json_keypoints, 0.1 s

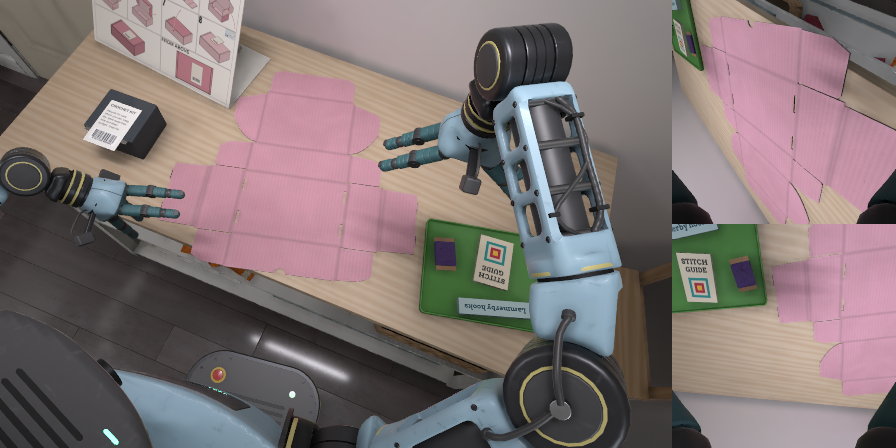R 486 -295 342, 0 0 -100, 0 100 0, 112, tips 19 -95 113, 19 94 113, -19 94 113, -19 -94 113. L 383 176 123, 12 -74 -66, -9 66 -75, 112, tips 19 95 113, 19 -95 113, -19 -95 113, -19 95 113. Base. Camera 154 -176 862, 38 4 -92, 24 -97 6
{"right": {"points": [486.5, -294.7, 462.0, 486.1, -360.5, 342.0, 486.1, -228.8, 342.1], "thumb": [18.6, -94.6, 112.8], "index": [18.6, 94.2, 113.3], "middle": [-18.6, 94.2, 113.3], "ring": [-18.6, -94.2, 113.3]}, "left": {"points": [369.4, 265.2, 202.2, 377.6, 219.7, 73.4, 389.3, 133.2, 172.0], "thumb": [18.6, 94.6, 112.7], "index": [18.6, -94.6, 112.6], "middle": [-18.6, -94.6, 112.6], "ring": [-18.6, 94.7, 112.5]}, "base": [0.0, 0.0, 0.000]}

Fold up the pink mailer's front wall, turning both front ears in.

{"right": {"points": [486.4, -294.8, 462.1, 486.3, -360.5, 342.1, 486.2, -228.8, 342.2], "thumb": [18.6, -94.1, 113.4], "index": [18.6, 93.8, 113.4], "middle": [-18.6, 93.8, 113.4], "ring": [-18.6, -93.8, 113.4]}, "left": {"points": [367.0, 266.5, 202.0, 372.5, 222.1, 72.7, 383.6, 134.4, 170.3], "thumb": [18.6, 94.1, 112.8], "index": [18.6, -94.7, 112.5], "middle": [-18.6, -94.7, 112.5], "ring": [-18.6, 94.8, 112.5]}, "base": [0.0, 0.2, 0.000]}
